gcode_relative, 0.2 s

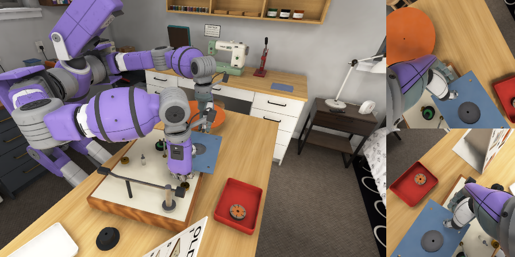R 641 -228 1002, 7 67 -74, 6 -75 -66, 32, tips 15 23 124, 21 70 126, 4 70 126, -12 71 122. L 642 -32 1001, 7 -67 -74, -6 -74 67, 31, tips 15 -24 124, 21 -70 125, 4 -70 125, -12 -71 122. Base. Camera 741 -649 1423, -19 80 -56, 97 25 3

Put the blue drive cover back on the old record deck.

T1 G91 G1 X0.6 Y1.6 Z-13.4 A0.0 B0.0 C0.0 S32.1
T2 G91 G1 X1.1 Y-1.8 Z-13.3 A0.0 B0.0 C0.0 S31.6
